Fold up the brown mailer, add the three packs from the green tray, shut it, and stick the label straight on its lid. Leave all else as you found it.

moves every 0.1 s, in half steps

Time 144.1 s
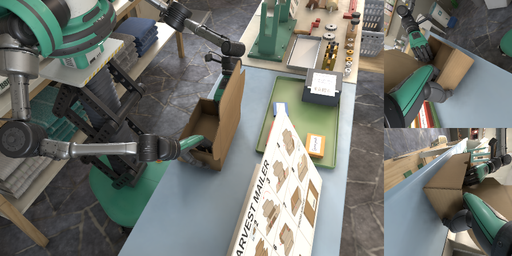C546 R496689388563573474540498592006t516537624i521557625m504557625r488557622l472557610e377642383 L517689441524596487560496580005t515462625i521440626m504443625r487447621l473445609e475642535

R465500441501514502500l501498499 L490498430499514498500
R468500444500514500500 L489498433500512500500
R469500449500514500500 L490498437500512500500
R471500452500512500500 L491498442499512498500
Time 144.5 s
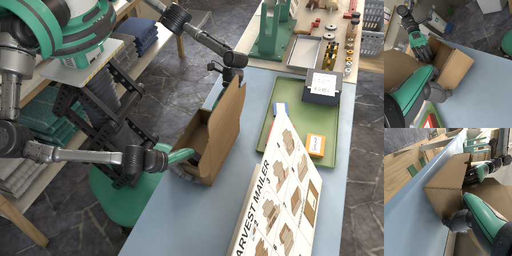C546 R489689376560573468549498587006t516537624i521557625m504557625r488557621l473556609e369638380 L515689427522596485568496574005t515462625i521440626m504443625r487447621l473445609e475637519

R475500457500510500500m500496498l500499500 L493498448499510498500
R478502464500508500500 L492502456499508498500
R484502472500508500500 L493502468499506498500
R492502486 L498500484
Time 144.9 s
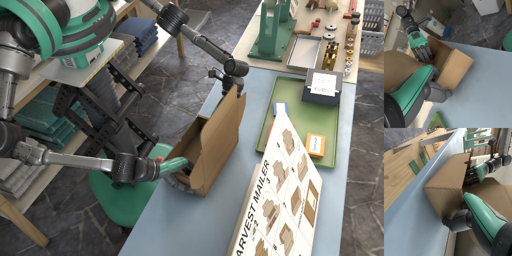C546 R484690369558573465554498584006t516537624i521557625m504557625r488557622l472557609e365636379 L513689418522596483572496570005t515462625i521440626m504443625r487447621l473445609e473631507

L502498496500500500500
hold
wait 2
Rt501512496i500495498 Lt501485495i500510497m501504498
Rt502523491i500489496m500493497r500497499l501498499e499522516 Lt502475489i499515494m501507496r501503499
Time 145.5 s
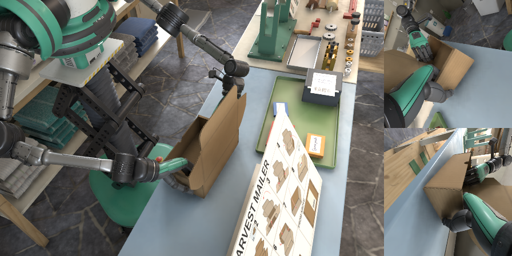C546 R484690369558573464554498584006t515537624i521557625m504557625r488557622l472556609e365636379 L513689418522596483572496570005t515462625i521440626m504443625r487447621l473445609e473631506

R501500502t504532484i499484493m501490496r500496498e500540530 Lt504465482i499521491m501510495r501504498
Rt504532483m501490495e502546536 L498500501
Rt504533483i499483493m501489495e505546539
Re508546544
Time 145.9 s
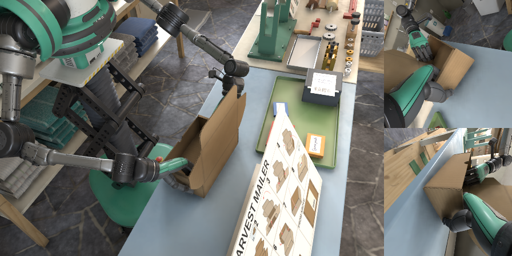C546 R484690369558573465554498584004t515538624i520556625m505557625r487557621l473556609e366645386 L513689418522596483571496570003t516461624i523441626m504444625r488447621l473445609e473631506

Rt502520492i500490496m500493497r500498499l501499500e509538538 Lt501478491i498513496m500506498r500502499
Rt500504499i499498499m500499500r500499500l500499500 L499498498t500496499i499502500m500501500r500501500e508494504
R502498499t500499500i499501500m500501500r500501500l500501500 Lt500501500i500499500m500499500r500499500l500499500e509492506
R502496499t500499500i500502500m500502500r500502500l500502500 L500496500t500501500i501499500m500498500r500498500l500498500
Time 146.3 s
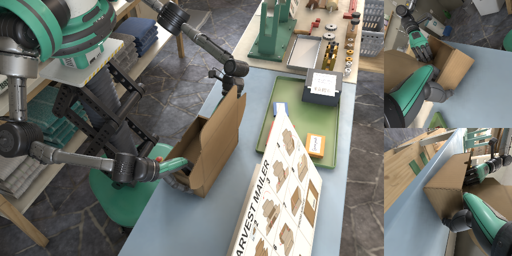C546 R484690369558574465554498584006t515536624i520557625m505557626r487557621l473557609e367650391 L513689418522596483571496570005t516462625i522440626m504444625r488447621l473445609e474630507

R498488501t500499500i500502500m500502500r500503500 L500492500t500501499i501498499m500498499r500497500l500497500
R492474506t500499500i500503500m500503500r500503500l500503500 L497486502t500502499i500498499m500497499r500497500l500497500
R484452509t500493500i500507500m500507500r500507500l500507500 L492468506t499509499i499493499m500493500r500491500l500493500
R476426515t500486500i500513501m500512500r500512500l500512500 L480438513t499516500i499489500m500488501r500489500l499489500
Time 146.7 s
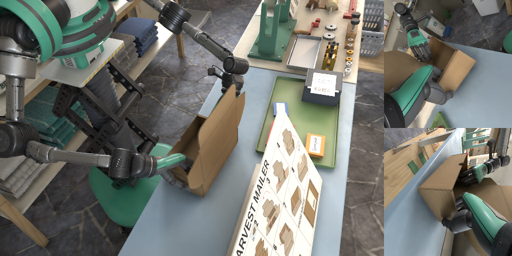C546 R483684370558573464554498584013t515533624i520561625m505561626r487562621l473561609e364648389 L513686418522596483571496570013t516466624i523436625m504439624r488442621l473441609e476630510

R475414514504504502500t500482500i501517501m500516500r501512500l500518500e471476485 L468420514500498500500t499517500i499486500m500485501r500485500l499483500e523504550
R478426504512512503500t500482500i501519500m500518500r501515500l500518500 L456422505498494501500t500511500i499492500l499486500e518502544
R484444495522518506500t500482500i501519500m500516500r500514501l500518500 L446440488496486501500t500504500i499497500r500491500l500490500e506508528
R488460487526522508500t500482500i500518500m499518500r500517501l500516498 L433474465493476500500l500496500
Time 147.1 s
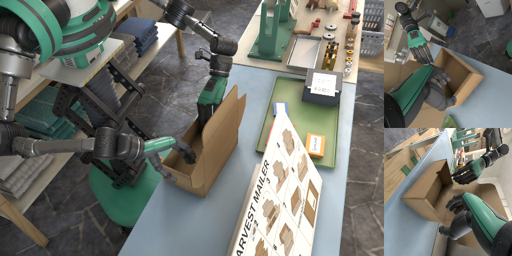C546 R478668371553578467561492579056t515512625i521584626m505582626r488580622l472584610e359643387 L504670419524596483567496574042t515482624i521424625m504425625r488427621l472424609e479632519

R491470484526524508500t500482500i500518500m499518500r500520500l500514496 L431504449491472502500
R491474484526524508500t500483499i500513499m500519500r500518499l501511495 L443528448491474502500
R491472484524524509500t500488498i500508498m500513499r500516499 L466546458494480499500
R490474487524524509500i500504498r500508500l499507497 L494564472496490498500
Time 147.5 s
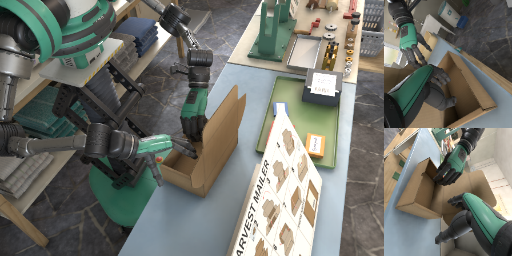C546 R475662368543587474575482564096t515490624i521601626m504604626r488603622l474597606e360642385 L492675408527595483552500585042t515482624i521424625m504424625r488425621l473422609e474637516

R489474486526524508500r500504500l499506497 L514572485
R491474484526524508500r500501500l498506497 L520568490
R491474484524524509500t500499500l499505498 L514558492
R491474484524524509500 L508544497
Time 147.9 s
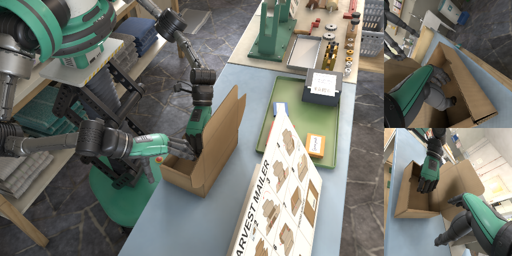C546 R472657366534593485586476545096t515488623i521601626m504607625r488607622l472603603e360640383 L495689406527595483551501586042t515482624i521424625m504424625r488425621l473422609e470640512

R489472486526524508500 L502528499
R489472486526524508500
R490476483524524509500l500499501
R491476482524524509500
